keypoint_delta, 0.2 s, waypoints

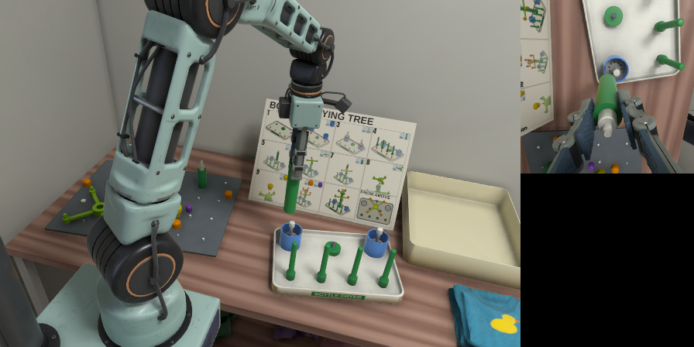R 108 505 766, -1 100 0, 6 0 -100, 28. Base. Camera 747, 3 57 82, 100 -5 0

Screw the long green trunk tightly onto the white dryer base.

R539506478499500471502500528 B500500500
